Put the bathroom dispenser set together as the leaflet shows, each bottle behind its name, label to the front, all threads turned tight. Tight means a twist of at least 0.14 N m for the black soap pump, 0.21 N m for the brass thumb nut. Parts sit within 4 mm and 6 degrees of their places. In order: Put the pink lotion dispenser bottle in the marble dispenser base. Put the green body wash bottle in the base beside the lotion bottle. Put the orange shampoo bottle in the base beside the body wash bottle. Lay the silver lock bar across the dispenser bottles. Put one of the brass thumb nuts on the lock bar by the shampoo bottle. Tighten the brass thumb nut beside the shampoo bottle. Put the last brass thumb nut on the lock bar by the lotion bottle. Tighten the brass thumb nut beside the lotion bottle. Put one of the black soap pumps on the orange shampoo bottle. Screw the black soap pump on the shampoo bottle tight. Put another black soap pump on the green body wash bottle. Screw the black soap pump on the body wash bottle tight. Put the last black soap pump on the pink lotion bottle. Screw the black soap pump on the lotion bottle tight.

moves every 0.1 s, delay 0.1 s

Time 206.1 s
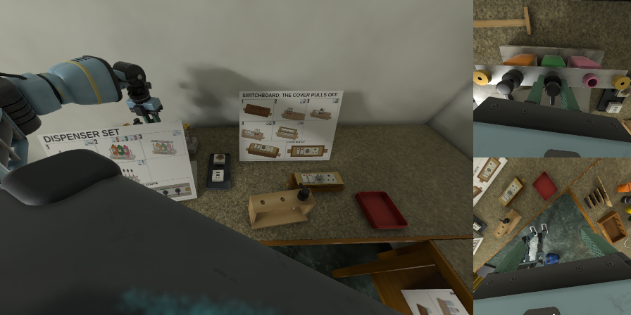C549 R619524276500600500590499457110e611483200 L412609386501600501598499481031e385541314 E525550

hold
L500500500500500500514
hold
hold
hold
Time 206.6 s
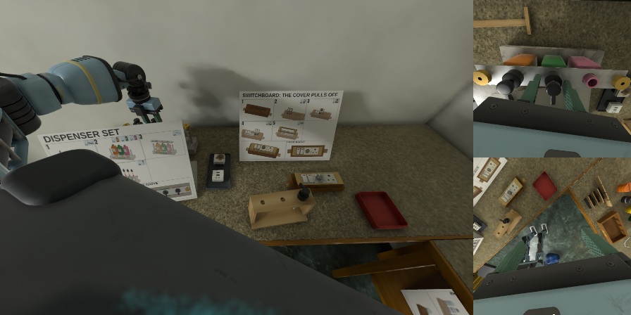C549 R619524276501600500590499457110e611483200 L412610386501600501598499481045e385541314 E525550

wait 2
L500494500
L500486500500500500506
L502475500
L506467499
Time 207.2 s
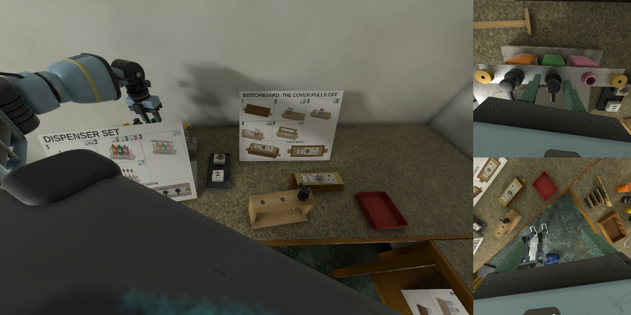C549 R619524276501600500590499457110e611483200 L412605386501600501598499481051e385539314 E525550

L519467497500497500500
L533474494500494500500
L548486490500491500500e511490508
L559495487500489500500
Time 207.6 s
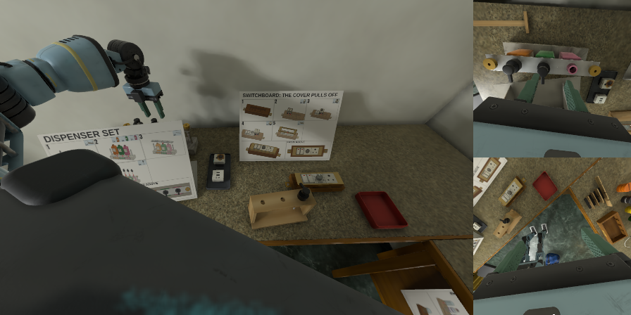C549 R619524276501600500590499457110e611483200 L422593384501600501599499487051e387535316 E525550

L563500484499488500500
L562502482499488500500
L562502480500488500500
L562502478500488500500e528493515
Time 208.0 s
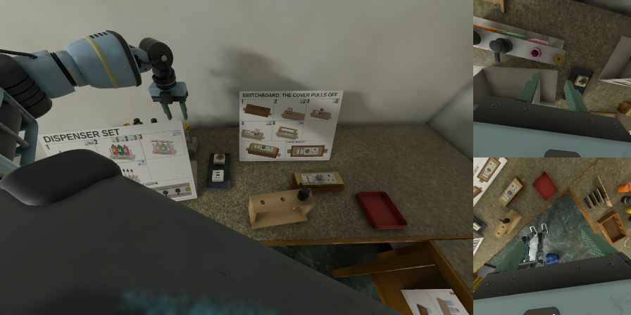C549 R619524276501600500590499457110e611483200 L449593377501600501600499505051e397534322 E525550

L561502476500487500500e531492515
L560501475500487500500e532495514
L559503472499487500500e536496514
L558502471499488499500e537495512
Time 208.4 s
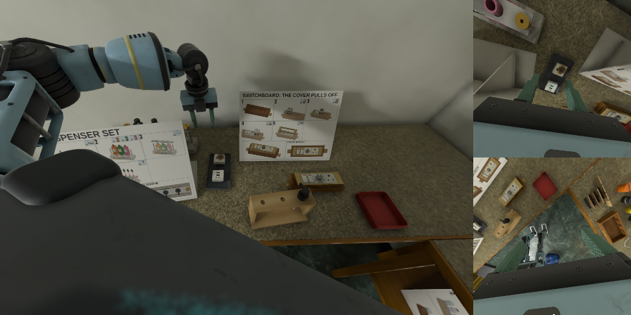C549 R619524276501600499590499457110e611483200 L475594367500600501597500524051e411531328 E525550

L557503469500488499500e537496510
L556503467500487500500e541497509
L555504465500487500500e544497507
L554503464500488500500
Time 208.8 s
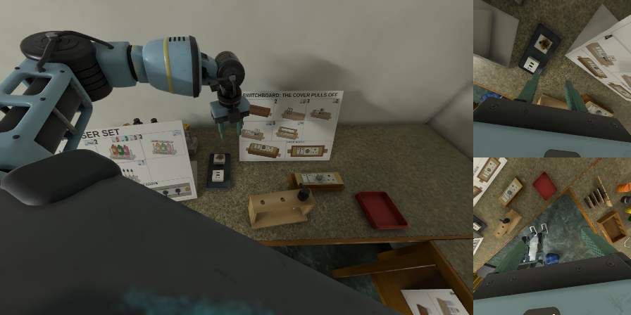C549 R619524276501600499590499457110e611483200 L500595352500600501591500541051e429529332 E525550

L552502461500488500500
L551503459500487500500
L550503459500487499500
L549503457500488499500e548497493
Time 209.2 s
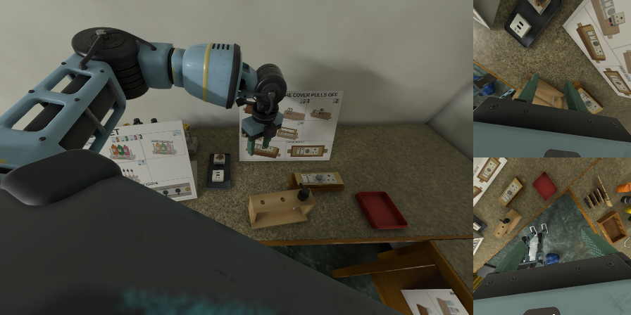C549 R619524276501600500590499457110e611483200 L522596336499600501582500558051e449529332 E525550

L547503455500488500500e549497489
L545503455500488500500e548499486
L541504458499489499500e543501485
L534507463499491499500
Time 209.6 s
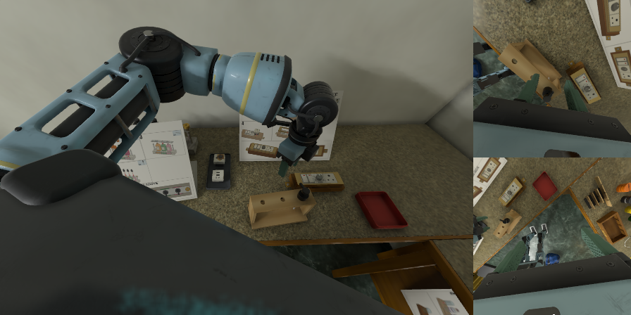C549 R619524276501600500590499457110e611483200 L540597319499600501572500570051e465528328 E525550

L522507475500494500500
L512506487500497500500
L504504495
hold
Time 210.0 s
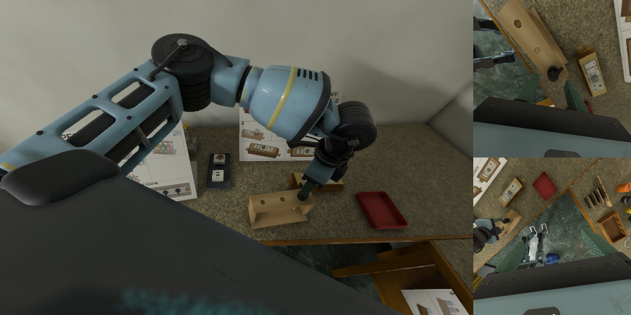C549 R619524276501600500590499457110e611483200 L551601307499600500564501577051e478530323 E525550

L500500500
hold
hold
hold
hold
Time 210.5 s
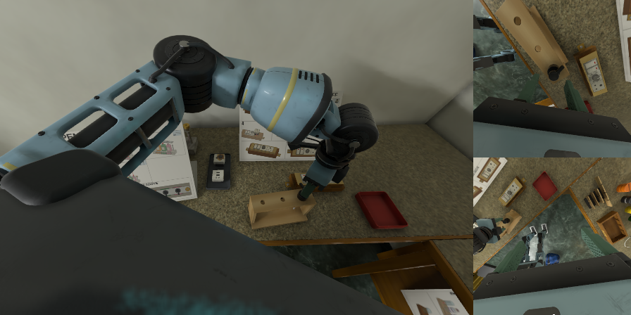C549 R619524276500600500590499457110e611483200 L551601307500600500564500577051e478530323 E525550

L500505501501499500500
L501511502
L501519502500498500500
L501525502500498499500
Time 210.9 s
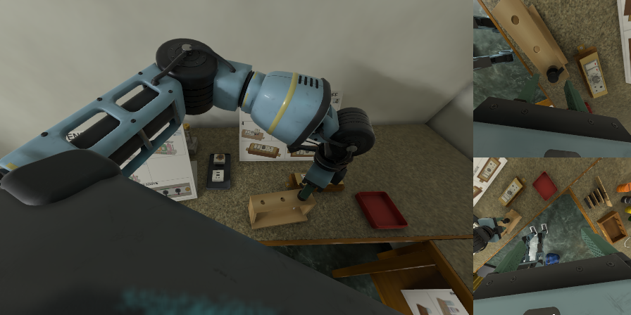C549 R619524276501600500590499457110e611483200 L551605308500600500563500578051e478533323 E525550

L501526502
L500523501
L500514500
L500508500
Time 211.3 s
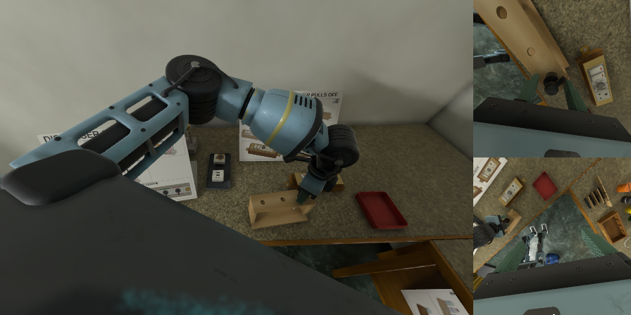C549 R619524276500600500590499457110e611483200 L552614308500600500562500578051e479537323 E525550

hold
hold
hold
L500500500500500500460
L500500500500500500460
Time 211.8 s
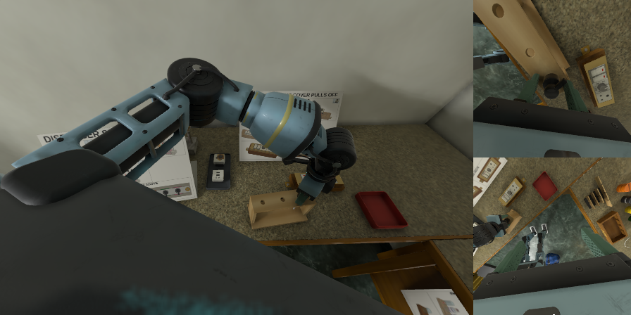C549 R619524276501600500590499457110e611483200 L552615308501600500562499578051e479538323 E525550

L500500500500500500460
L500500500500500500469
hold
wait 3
L500491500
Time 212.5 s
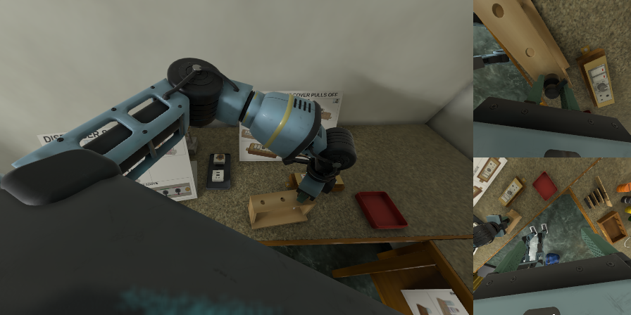C549 R619524276500600500590499457110e611483200 L552615308501600500562499578031e479538323 E525550

L500479500
L500462500
L500448500
L500440501500499500500
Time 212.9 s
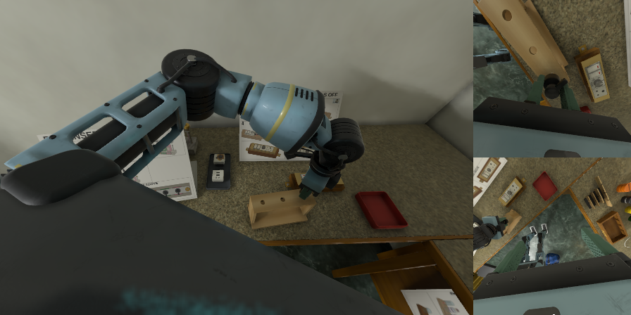C549 R619524276500600500590499457110e611483200 L552603308501600501562499578031e477530323 E525550

L497440502500497501500e492466496
L486450509500491501500
L474464517500483500500
L460481526499474500500
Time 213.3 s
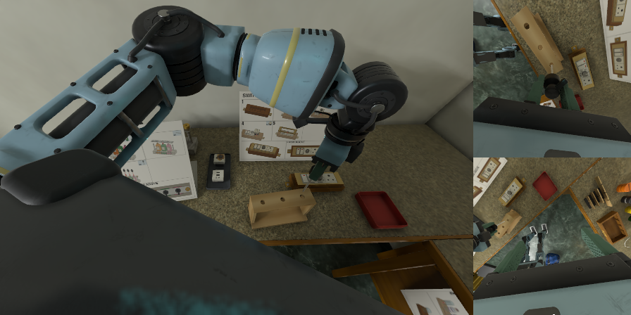C549 R619524276500600500590500457110e611483201 L548580311500600501554499584031e469518324 E525550

L450492533499468500500
L445498535500465501500
L445498536500464501500e444493507
L445498536500463501500e445494503
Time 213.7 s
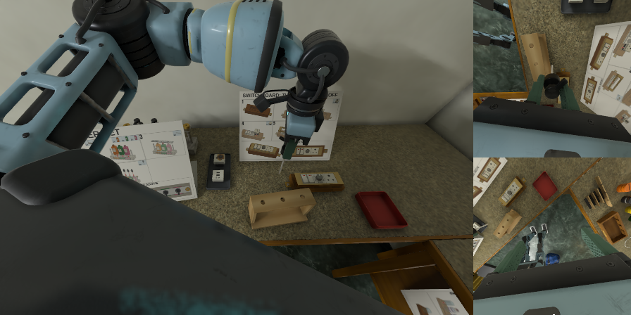C549 R619524276500600500590499457110e611483200 L526577324501600501509499600031e446515329 E525550

L444499535500463501500e446498500
L444499536500464501500e447501497
L444499536500464500500e452501494
L444500536500463500500
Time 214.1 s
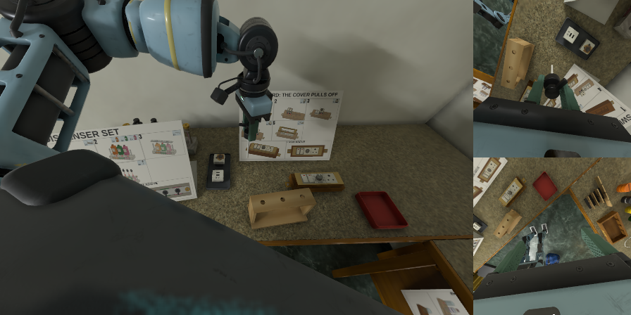C549 R619524276500600500590499457110e611483200 L502576340500600500456500590031e423515328 E525550

L445498536501464501500
L445498536500464501500
L445498536500464501500
L444499536501463501500e469505488
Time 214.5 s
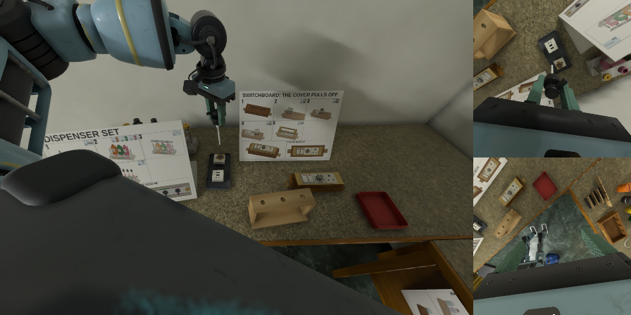C549 R619524276500600500590499457110e611483200 L478575355501600500415501553031e406518323 E525550

L445499536501463501500e474504489
L445499536501464500500e478505490
L444500535500464500500e482507492
L445499536500464501500e487505494
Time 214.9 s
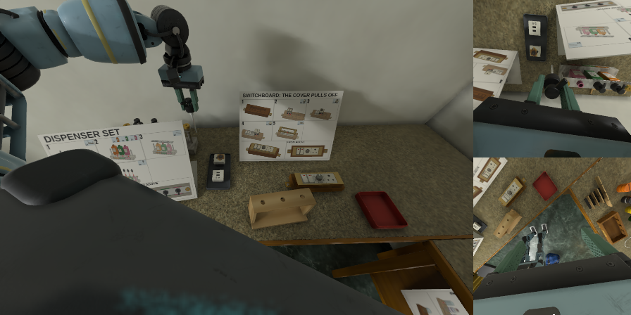C549 R619524276500600500590499457110e611483200 L454575371500600501400500501031e396521319 E525550

L448500534501466501500e493505497
L457504529501472501500e497504499
L467508521501479501500
L482510512501488501500
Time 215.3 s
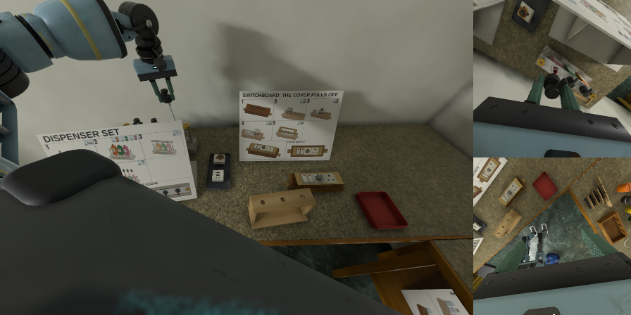C549 R619524276501600500590499457110e611483200 L433576384500600500410500456031e394523318 E525550

L493510505500495500500
hold
L500501500
hold
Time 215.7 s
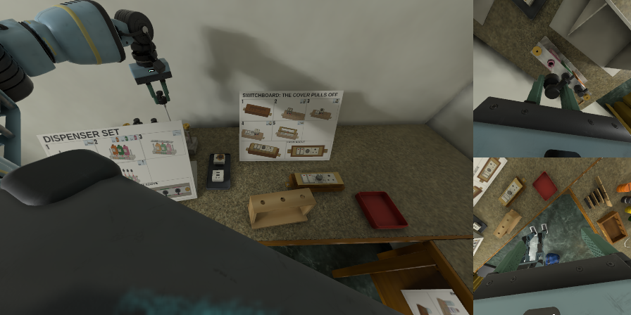C549 R619524276500600500590499457110e611483200 L430579386500600501414500449031e394524318 E525550

hold
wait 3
L501503501
L501507502500499500500
L501515502
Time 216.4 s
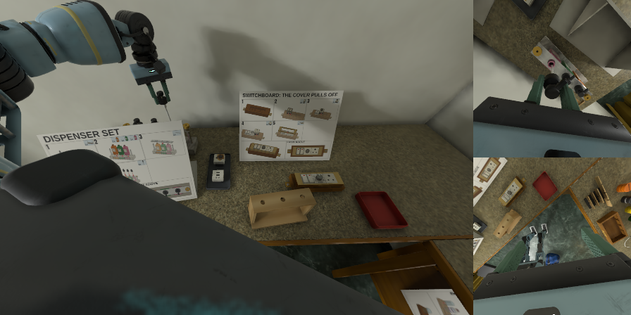C549 R619524276501600500590499457110e611483200 L430580387500600501414500449031e394525319 E525550

L501523501501499500500
L500531501
L500534501
L500528500
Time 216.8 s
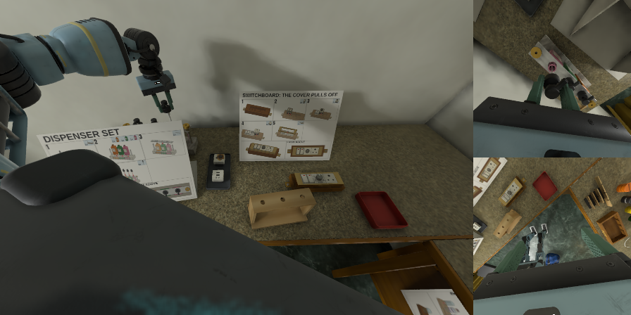C549 R619524276501600500590499457110e611483200 L430593387499600501415500448031e394529320 E525550

L500519500
L500509500
hold
hold
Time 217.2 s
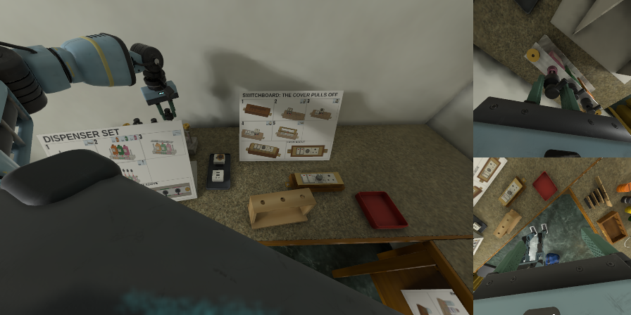C549 R619524276501600500590499457110e611483200 L430598387500600501415500448031e394531320 E525550

L500502500
L500506500499501500500
L500512500499502500500
L501516500
L500516500
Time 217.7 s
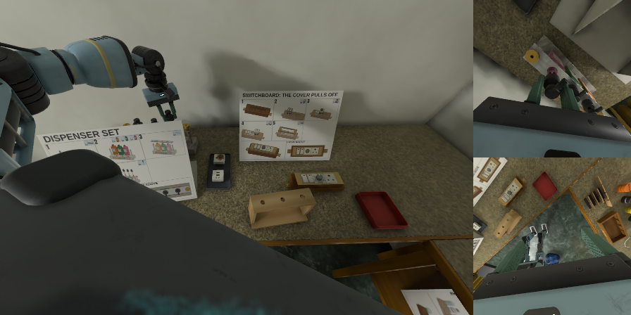C549 R619524276501600500590499457110e611483200 L430601387500600500414500449031e395533321 E525550

L500514500
L500512500
L500509500
L500506500
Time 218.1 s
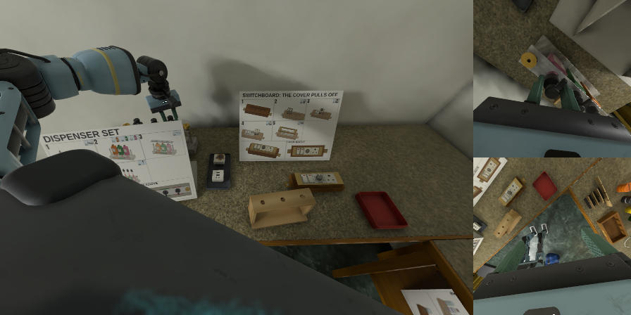C549 R619524276501600500590499457110e611483200 L430607387500600500414500449031e395534321 E525550

L500504500
hold
L500503500
hold
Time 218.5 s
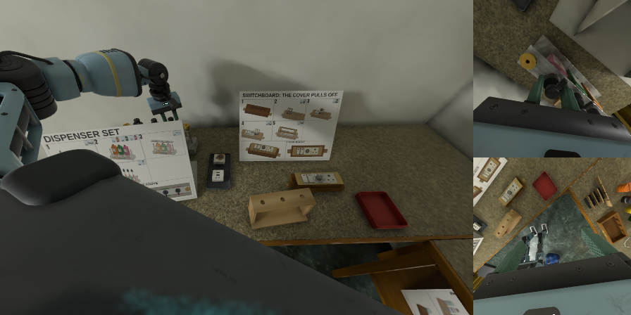C549 R619524276500600500590499457110e611483200 L430608388500600501414500449031e395535321 E525550

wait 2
L499502500500515500500e500499500
L499502499500532500500
L500501499500545500500
L499501499500554500500
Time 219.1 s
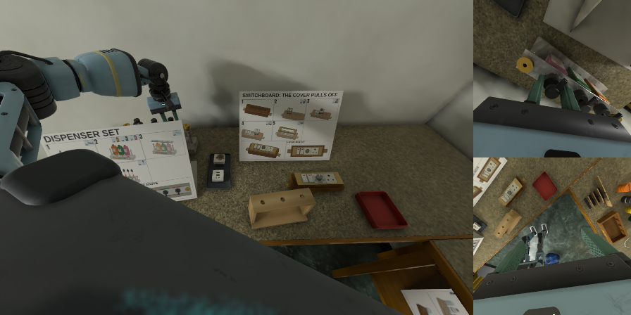C549 R619524276500600500590499457110e611483200 L430608387500600501403500478031e395535321 E525550

L499500499499559500500e499500499
L499500499499560500500
L499500500500559500500
L499500499500559500500
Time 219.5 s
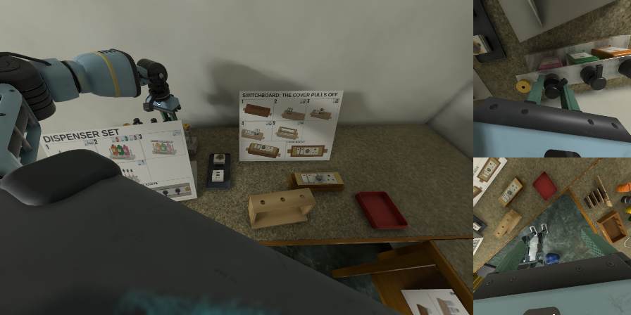C549 R619524276500600500590499457110e611483200 L430608387500600501420500559031e394536320 E525550

L500500499499560500500e501500500
L500500500499560500500
L500500500499559500500
L500500499499559500500
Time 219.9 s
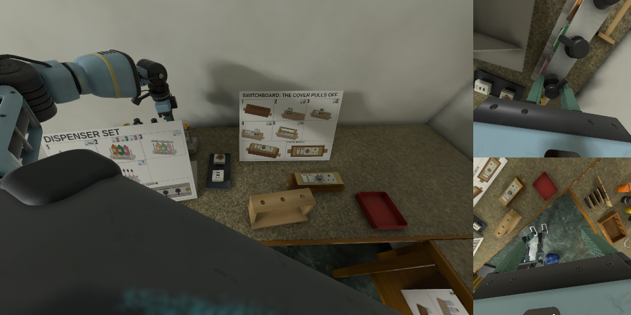C549 R619524276501600500590499457110e611483200 L430608387501600500495500600031e394537321 E525550

L500500499499559500500e501499500
L500500499499559500500
L500500500499559500500
L500500500499560500500
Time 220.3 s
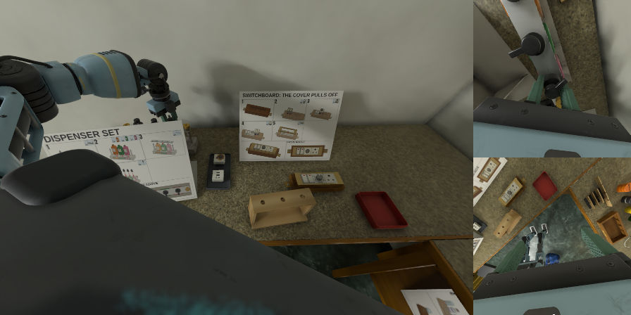C549 R619524276500600500590499457110e611483200 L430608387500600500573500568031e394537321 E525550

L500500499499560500500
L500500499499557500500e501501501
L500500499499549500500
L499500500499538500500
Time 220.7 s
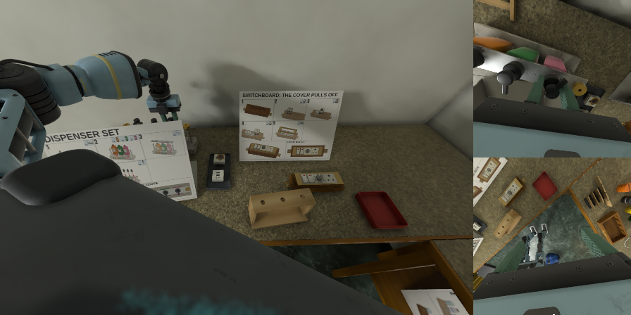C549 R619524276501600500590499457110e611483200 L430608387500600500599500489031e394538321 E525550

L499500500499522500500
L500500500500508500525
hold
hold
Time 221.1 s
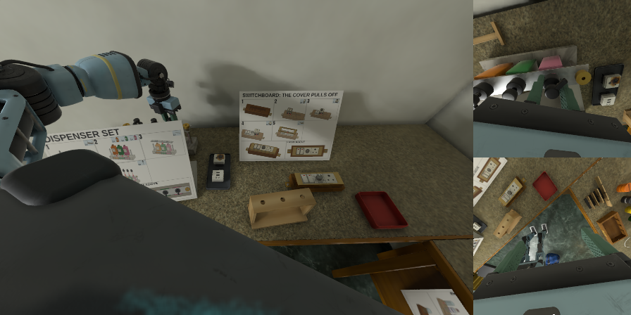C549 R619524276501600500590499457110e611483200 L430609387500600500593500463043e394538321 E525550

hold
L500499500500498500514
L500496500500486500500
L500493500500472500500e500494499
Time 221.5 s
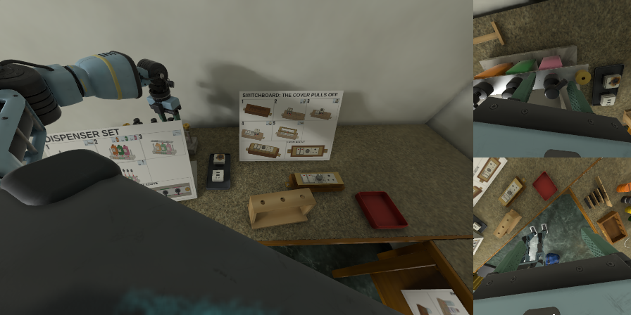C549 R619524276500600500590499457110e611483200 L430608387500600500594500466070e394538321 E525550

L500493500501459500500e500493500
L501494501501449500500
L500499500500445500500
L500499500501445500500
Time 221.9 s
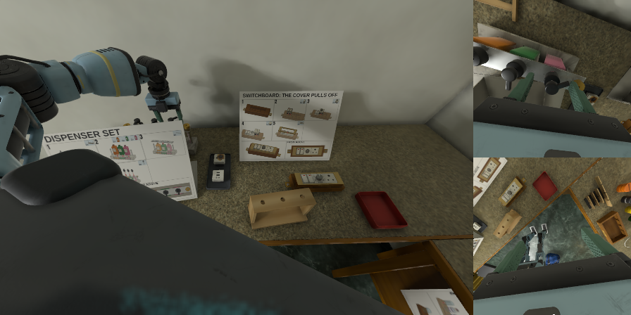C549 R619524276500600500590499457110e611483200 L430606387500600500596500529070e394537321 E525550

L500500500501445501500
L500500500500445500500e502496501
L500500500500445500500
L500499500500444500500
